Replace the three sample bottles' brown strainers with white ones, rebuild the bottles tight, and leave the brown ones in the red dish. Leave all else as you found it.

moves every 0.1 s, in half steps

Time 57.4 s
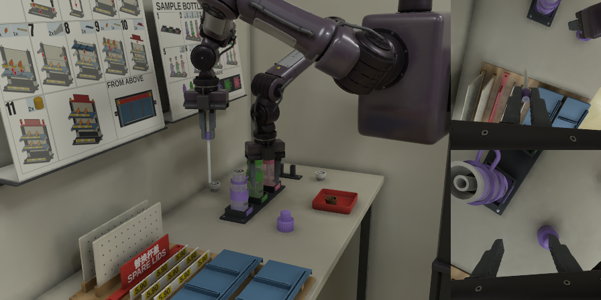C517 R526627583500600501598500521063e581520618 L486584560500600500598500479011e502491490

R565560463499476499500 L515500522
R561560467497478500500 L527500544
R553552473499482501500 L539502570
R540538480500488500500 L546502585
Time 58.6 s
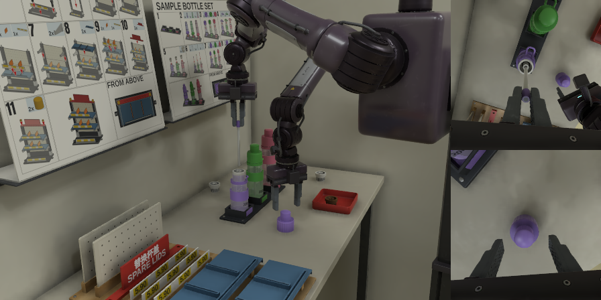C517 R541643575500600500592500540063e581528618 L507586602500600500598500479011e516497528

hold
hold
hold
hold
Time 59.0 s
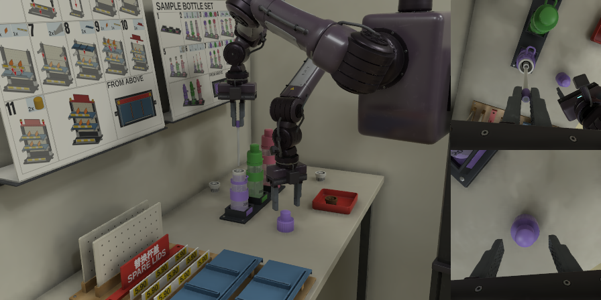C517 R541643574500600500592500540063e581528618 L507586601500600500598500479011e516497528

hold
R501500499 L501500496
R500500497
hold
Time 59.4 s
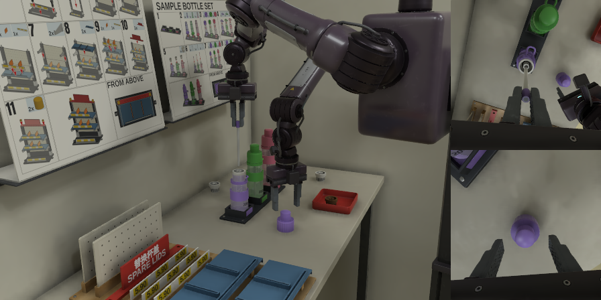C517 R541643574500600500592500540063e581528618 L507586601500600500598500479011e516497528

hold
hold
R501520499 L504502498
R501544499 L504506498
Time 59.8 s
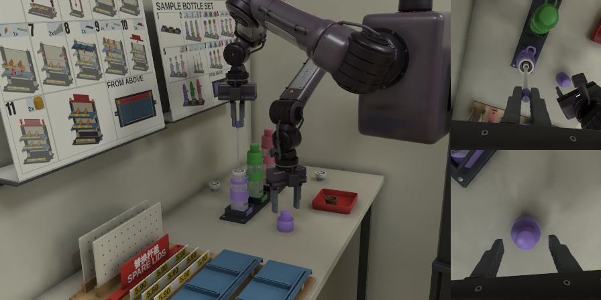C517 R541646574500600500592500540063e580529618 L507586601500600500598500479011e516497528

R501556499 L503512497
R501556499 L503514497
R501546499 L503516497
R501532499 L501516499
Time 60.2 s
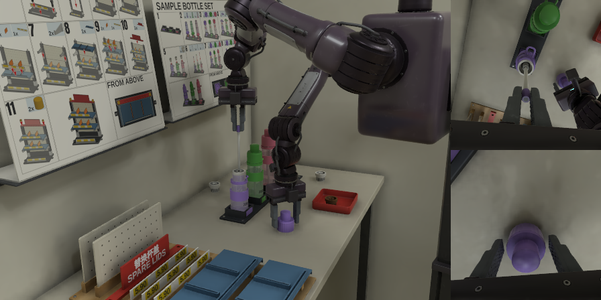C517 R541657574500600500592500540063e579537615 L507590601500600500598500479011e515499528

R503516500 L501520499
R501504499 L503528497
L503544497
L501556499
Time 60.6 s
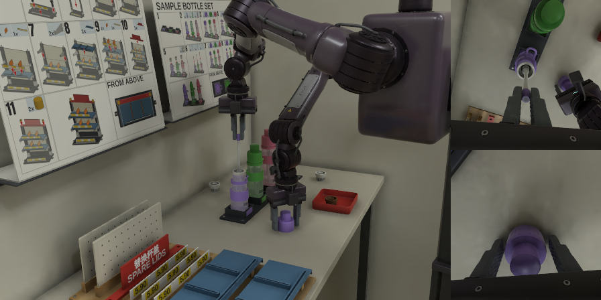C517 R541659574500600500592500540063e579539614 L507598601500600500598500479011e514502529

L501568499
L501572499e499542516
L503572497e500540514
L503568497e502544516
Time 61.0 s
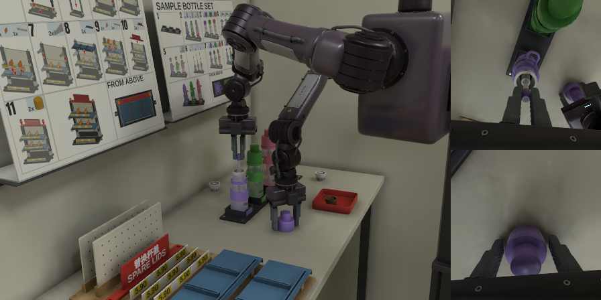C517 R541659574500600500592500540063e579539614 L507614601500600500598500479011e513511532

L503554497e503538514
L501536499
L501516499
hold
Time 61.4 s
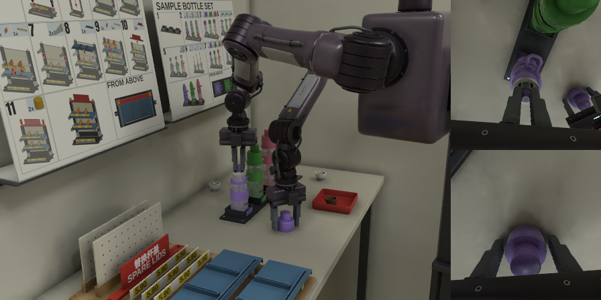C517 R541659574500600500592500540063e579539614 L507621601500600500598500479011e514517534

hold
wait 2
R501498499500500500460 L501498499500500500517
R501498499500500500460
R501498499500500500460
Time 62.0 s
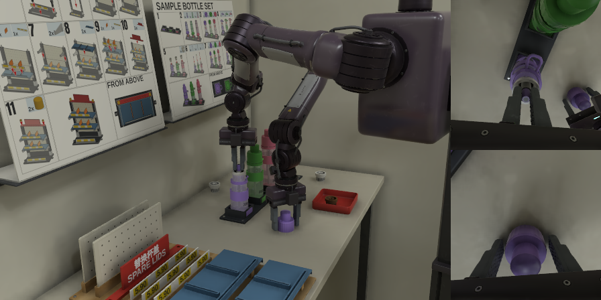C517 R541659574500600500592500540063e579539614 L507621601500600500598500479011e514516534

hold
R503500500500500500460
R503500500500500500490
R503500500500500500490
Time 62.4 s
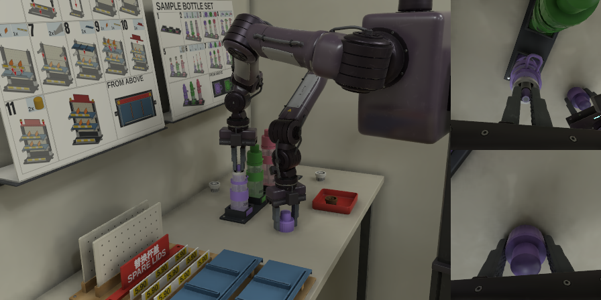C517 R541659574500600500592500540050e579539614 L507621601500600500598500479019e514516534

R501500499500500500490
L503494497
L503474497
L500450494
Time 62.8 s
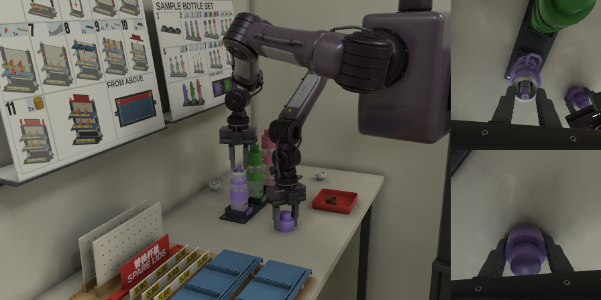C517 R541659574500600500592500540050e579539614 L507619601500600500598500479028e513515533

L492440479500508500500
L479440458500516500500
L466454435500522500500
R501494499 L456470415500524500500
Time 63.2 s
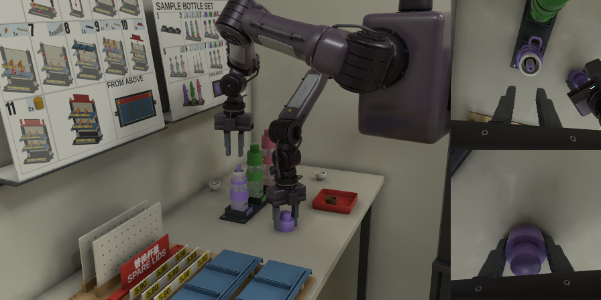C517 R541659574500600500592500540050e579539614 L504608595499600500596501471028e508506524

R500472500500502500500 L453484404500524500500
R493446504500504500500 L456490401500524500500e462490415
R482422516500508500500 L462494401499524499500e462508412
R470408526500512500500 L465498401499522499500e469510413
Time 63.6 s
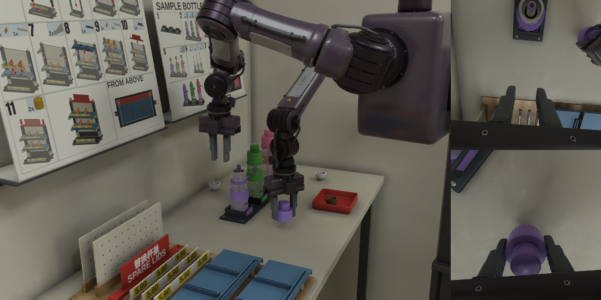C517 R539648576500600500593500537050e580532617 L493604571500600501588500452028e500503503

R460404537500514500500 L466504399500522500500e475516410
R454408540500514500500 L467506403499520501500e482516414
R449414545501512499500 L475506419499516501500e490516432
R446420551501512499500 L483504440500514500500e493520446
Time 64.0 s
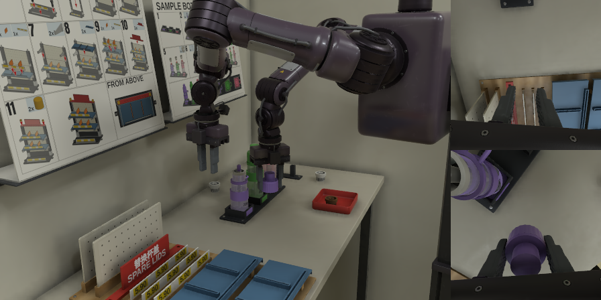C517 R530630583500600500596500529050e582520619 L486606553500600501580501440028e496505483

R442424555500512500500 L493502466e495518473
R438428557500512500500
R439436556500512500500
R443448551501510501500
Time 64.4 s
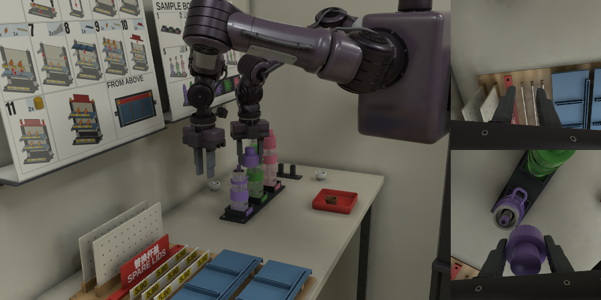C517 R514613597501600500598499518050e580513616 L484606547500600501577500437028e495507479

R456478538501508501500
R472508523501506501500
R489514512
R500504506499502501500
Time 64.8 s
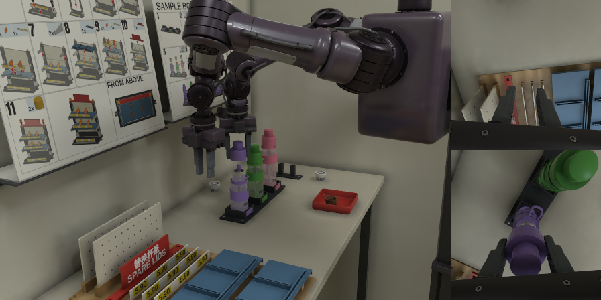C517 R506611603500600501599500514050e577515611 L484606547500600501577500437028e495507478

L504498501
hold
hold
hold
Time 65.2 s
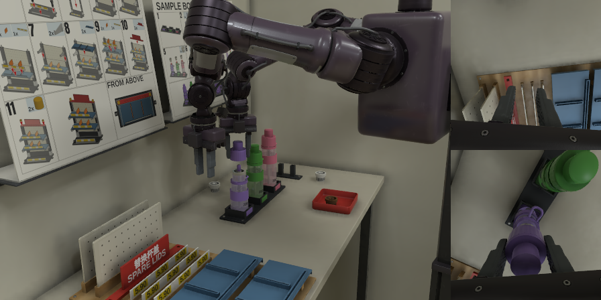C517 R507611603500600500599500513050e577515612 L484606547500600501577500437028e495507479

R504500498
R506500497
hold
hold
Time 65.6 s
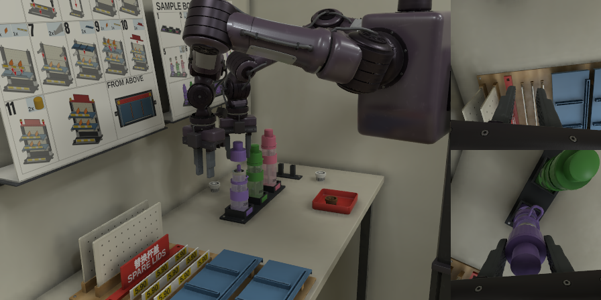C517 R507612602500600500599500513050e577515612 L484606547500600501577500437028e495507479

hold
R506500497
R505502494
R505506491
R505510491
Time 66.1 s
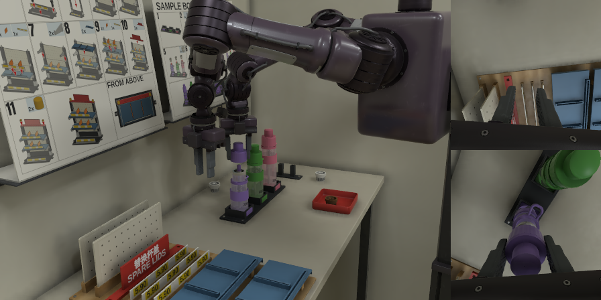C517 R507613601500600500599500513050e577515612 L484606547500600501577500437028e495507479

R506518497
R506524500
R504526501
R503526500
